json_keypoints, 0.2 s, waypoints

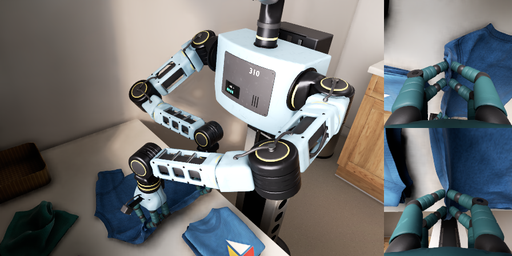R 256 5 43, 0 0 -100, 0 -100 0, 0, tips 19 -10 129, 19 5 127, -19 8 128, -19 -8 129. L 479 37 78, 0 0 -100, 23 -97 0, 1, tips 19 10 128, 19 -7 128, -19 -9 128, -19 7 128. Base. Camera 728 520 759, -51 -65 -56, -79 61 3
{"right": {"points": [256.0, 5.7, 163.4, 256.5, 15.5, 43.4, 256.5, -4.5, 43.4], "thumb": [18.7, -10.3, 128.8], "index": [18.6, 4.9, 127.3], "middle": [-18.6, 8.0, 128.4], "ring": [-18.6, -8.3, 128.6]}, "left": {"points": [479.1, 36.7, 197.9, 480.9, 27.0, 77.9, 476.3, 47.0, 78.0], "thumb": [18.9, 10.1, 128.0], "index": [18.6, -6.7, 128.0], "middle": [-18.6, -8.6, 128.2], "ring": [-18.6, 7.4, 128.0]}, "base": [0.0, 0.0, 0.000]}

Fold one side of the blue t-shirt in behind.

{"right": {"points": [256.0, 0.4, 167.5, 256.3, 10.0, 47.5, 256.3, -10.0, 47.5], "thumb": [18.7, 7.1, 120.0], "index": [18.6, -18.1, 112.6], "middle": [-18.6, -18.6, 111.7], "ring": [-18.6, 18.5, 111.9]}, "left": {"points": [479.3, 19.6, 205.8, 479.9, 10.0, 85.7, 477.4, 29.9, 85.8], "thumb": [18.6, -6.2, 120.0], "index": [18.6, 18.1, 112.5], "middle": [-18.6, 16.9, 112.8], "ring": [-18.6, -17.6, 112.6]}, "base": [-0.1, -0.1, 0.000]}
